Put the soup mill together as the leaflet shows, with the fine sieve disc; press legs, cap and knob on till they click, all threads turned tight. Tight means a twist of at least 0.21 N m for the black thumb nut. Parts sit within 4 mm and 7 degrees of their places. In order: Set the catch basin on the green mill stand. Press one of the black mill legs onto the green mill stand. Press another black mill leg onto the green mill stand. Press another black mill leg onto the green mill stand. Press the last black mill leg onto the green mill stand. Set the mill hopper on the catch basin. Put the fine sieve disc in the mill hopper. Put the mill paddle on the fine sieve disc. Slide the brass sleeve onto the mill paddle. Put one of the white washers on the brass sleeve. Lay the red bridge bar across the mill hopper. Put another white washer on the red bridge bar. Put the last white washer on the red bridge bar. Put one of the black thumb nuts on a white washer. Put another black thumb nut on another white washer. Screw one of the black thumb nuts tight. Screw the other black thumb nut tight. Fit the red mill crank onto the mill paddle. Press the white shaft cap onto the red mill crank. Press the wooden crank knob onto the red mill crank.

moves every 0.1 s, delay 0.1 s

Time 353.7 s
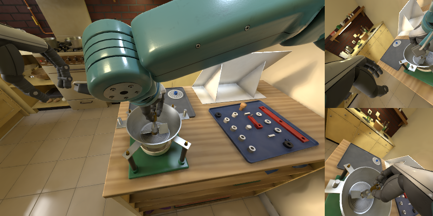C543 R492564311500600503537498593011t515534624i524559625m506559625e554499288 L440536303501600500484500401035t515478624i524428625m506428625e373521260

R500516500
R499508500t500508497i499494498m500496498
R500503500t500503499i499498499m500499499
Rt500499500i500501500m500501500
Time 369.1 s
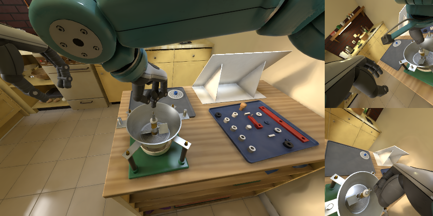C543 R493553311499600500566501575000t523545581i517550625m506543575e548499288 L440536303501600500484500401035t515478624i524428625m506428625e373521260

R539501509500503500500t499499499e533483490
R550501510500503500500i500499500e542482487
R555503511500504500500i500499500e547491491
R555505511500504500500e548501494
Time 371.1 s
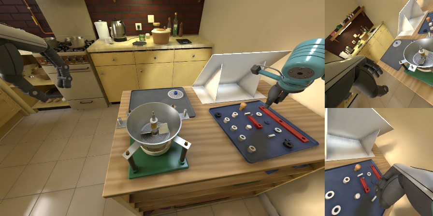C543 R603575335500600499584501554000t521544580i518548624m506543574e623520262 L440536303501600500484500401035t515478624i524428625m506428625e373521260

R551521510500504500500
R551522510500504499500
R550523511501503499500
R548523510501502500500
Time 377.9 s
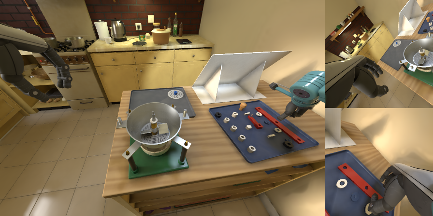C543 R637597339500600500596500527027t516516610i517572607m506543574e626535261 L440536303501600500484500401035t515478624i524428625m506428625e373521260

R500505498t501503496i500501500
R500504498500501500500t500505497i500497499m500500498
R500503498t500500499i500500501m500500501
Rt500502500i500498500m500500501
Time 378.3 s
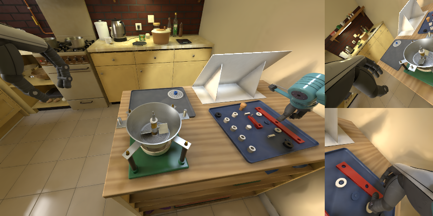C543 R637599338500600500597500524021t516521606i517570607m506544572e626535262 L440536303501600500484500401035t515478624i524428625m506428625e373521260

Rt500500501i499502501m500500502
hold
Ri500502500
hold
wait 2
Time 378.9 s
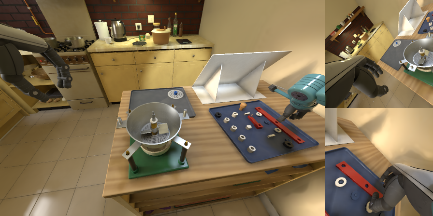C543 R637599338500600500597500524022t516521607i517573607m506543574e626535261 L440536303501600500484500401035t515478624i524428625m506428625e373521260

R502509506
R503519512
R502526510
R501526504500500501500
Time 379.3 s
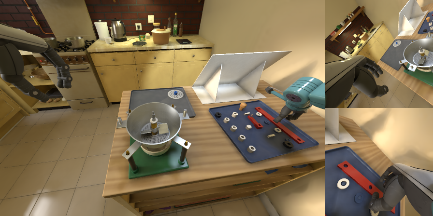C543 R638604341500600500597500524022t516521607i517573607m506543574e625537264 L440536303501600500484500401035t515478624i524428625m506428625e373521260

R501518500
R500509500
hold
R500501500
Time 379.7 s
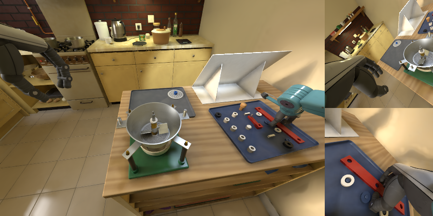C543 R638611342499600500597501524022t516521607i517573607m506543574e624540266 L440536303501600500484500401035t515478624i524428625m506428625e373521260

Rt501503499i500497500
Rt501505499i500495500
Rt501505500
Ri500495500
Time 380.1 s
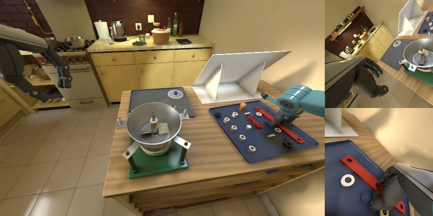C543 R638611342499600500597501524017t517524606i517569607m506543574e624540266 L440536303501600500484500401035t515478624i524428625m506428625e373521260

Ri500495500
Rt500496500i501495500
Rt500501499i501497499m500500499
Rt500507497i501494497m500500497
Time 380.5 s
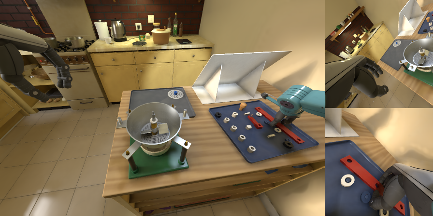C543 R638611342499600500597501524015t517524607i518565608m506543574e624540266 L440536303501600500484500401035t515478624i524428625m506428625e373521260

Rt501513496i502492495
Rm500500497
Rt501513496i502488495m500500497
Rm500500497
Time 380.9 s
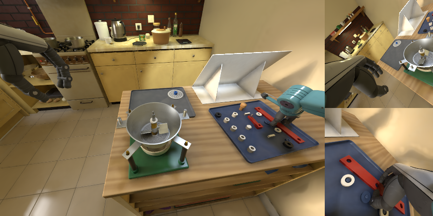C543 R638611342499600500597501524013t518527606i519565608m506544571e624540266 L440536303501600500484500401035t515478624i524428625m506428625e373521260

Rt501512495m500500497
Rm500500497
hold
Ri502487494m500500497
hold
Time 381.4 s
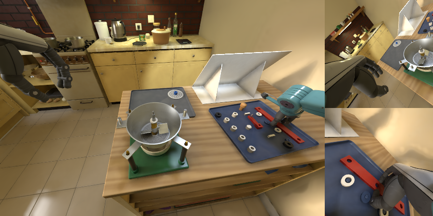C543 R638611342499600500597501524013t518527607i518565608m506544567e624540266 L440536303501600500484500401035t515478624i524428625m506428625e373521260

hold
R501501501m500501498
hold
R500501500
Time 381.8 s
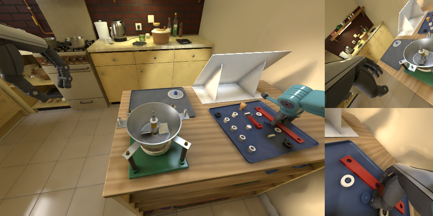C543 R638611342499600500597501524013t518527607i518565608m506544564e624540266 L440536303501600500484500401035t515478624i524428625m506428625e373521260

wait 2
R500498500
R500495500
R500490500
R500486500e501492497
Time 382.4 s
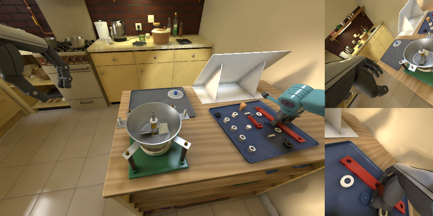C543 R638610341499600500597501524013t518527607i518565608m506545563e624540266 L440536303501600500484500401035t515478624i524428625m506428625e373521260

R500484500e501492497
R500485501e500493499
R500489500
R500493500
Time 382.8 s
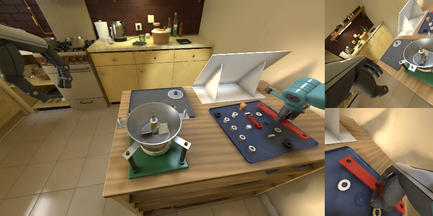C543 R638604342499600500597501524013t518527607i518565608m506545563e624537265 L440536303501600500484500401035t515478624i524428625m506428625e373521260

hold
hold
hold
R493491499500497500500
R484482497500493500500
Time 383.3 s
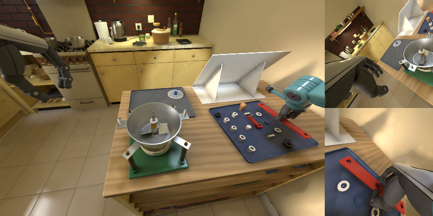C543 R638603342499600500597501524013t518527607i518565608m506545563e624536265 L440536303501600500484500401035t515478624i524428625m506428625e373521260

R471474494500489500500
R460472492500485500500
R454472491500483500500
R451474491500483500500e502490494
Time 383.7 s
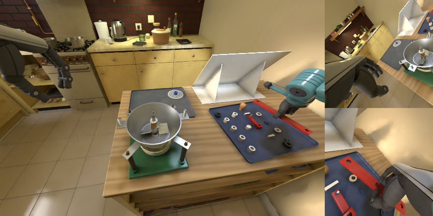C543 R626593339500600500592500539013t518527607i518565608m506545563e626534261 L440536303501600500484500401035t515478624i524428625m506428625e373521260

R450475491500483500500e501490497
R450476490499483501500e498489500 Le500500499
R450477490499483501500e496490504
R449478490499483500500e495489506
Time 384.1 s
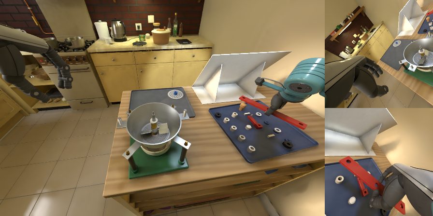C543 R606583335500600500580500561013t518527607i518565608m506545563e627530259 L440536303501600500484500401035t515478624i524428625m506428625e373521260

R448478490500483500500e493486508
R448479490500483501500e491485510
R448481491499483501500e489486513
R448482490499483501500e486485515
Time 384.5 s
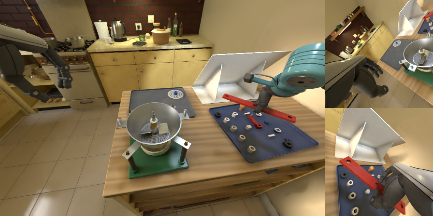C543 R584573331500600500562500578013t518527607i518565608m506545563e624524262 L440536303501600500484500401035t515478624i524428625m506428625e373521260

R448482490500483501500e484483515
R448482490500483500500e482482516
R448484490500483500500e479483518
R447486490500483501500e479484517
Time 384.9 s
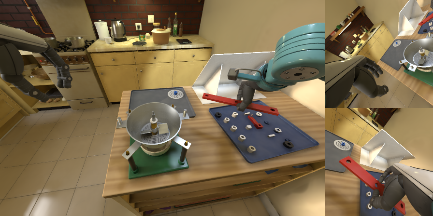C543 R562565326500600500540500592013t518527607i518565608m506545563e617517269 L440536303501600500484500401035t515478624i524428625m506428625e373521260

R447486489500483501500e476484517
R447487489499483500500e474485518
R447488490499483500500e471486518
R446490490500483501500e469487517
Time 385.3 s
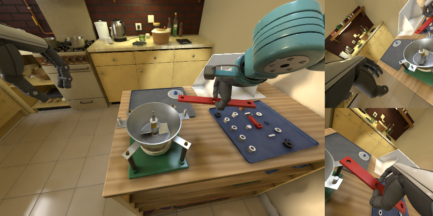C543 R539560321501600499516500599013t518527607i518565608m506545563e606510277 L440536303500600500484500401035t515478624i524428625m506428625e373521260

R446491489500483501500e468489516
R446492489500483501500e464491516
R446495490500487501500e461491515
R447498490500491501500e457490513
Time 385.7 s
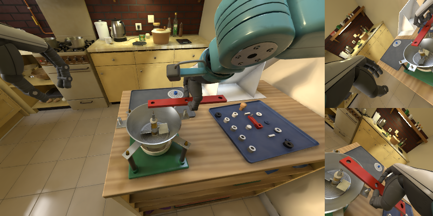C543 R516556316501600499491501600013t518527607i518565608m506545563e591505284 L440536303500600500484500401035t515478624i524428625m506428625e373521260

R454503490e459495512
R463506492e465499510
R479507496e479501506
R492504499e492500502
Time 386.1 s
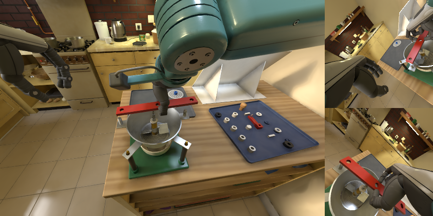C543 R496557312500600499483501598013t518527607i518565608m506545563e574502289 L440536303501600500484500401035t515478624i524428625m506428625e373521260

R499502500
Rt502512495
hold
hold
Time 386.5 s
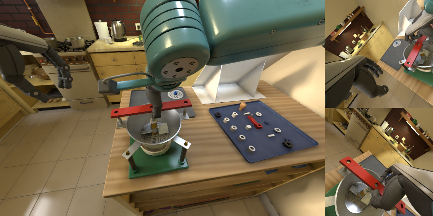C543 R494558312500600499483501599013t518527607i518565608m506545563e572503290 L440536303501600500484500401035t515478624i524428625m506428625e373521260

hold
hold
hold
R501502499499498501500
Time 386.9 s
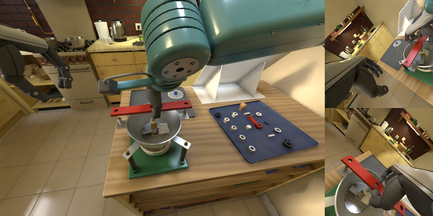C543 R494558312500600499483501599013t519527607i519565608m506545563e572503290 L440536303501600500484500401035t515478624i524428625m506428625e373521260

R502504499498496502500
R502507499499497502500
R501509500
R500510500
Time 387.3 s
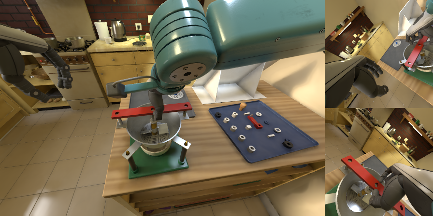C543 R494561312497600498479502598013t519527607i519565608m506545563e574505290 L440536303501600500484500401035t515478624i524428625m506428625e373521260

R500509500
R500506500
R500504500
R500502500
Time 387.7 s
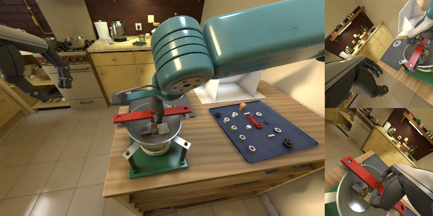C543 R494564312498600498479502598013t519527607i519565608m506545563e574506291 L440536303501600500484500401035t515478624i524428625m506428625e373521260

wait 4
R500499500
hold
hold
R500501500
R500503500
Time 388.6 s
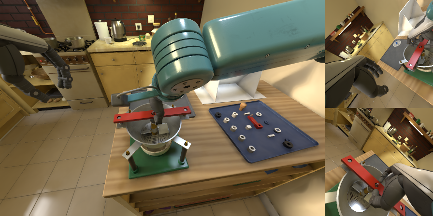C543 R494564312498600498479502598013t519527607i519565608m506545563e574507291 L440536303501600500484500401035t515478624i524428625m506428625e373521260

R500504500
R500505499
R500509499
R500512500
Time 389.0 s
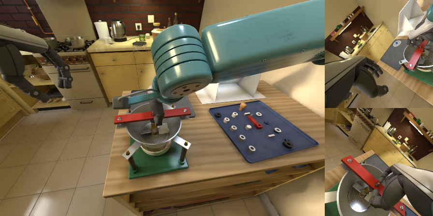C543 R494566312498600498479502598013t519527607i519565608m506545563e574507292 L440536303501600500484500401035t515478624i524428625m506428625e373521260

R500509500
R500504500
hold
R500500500
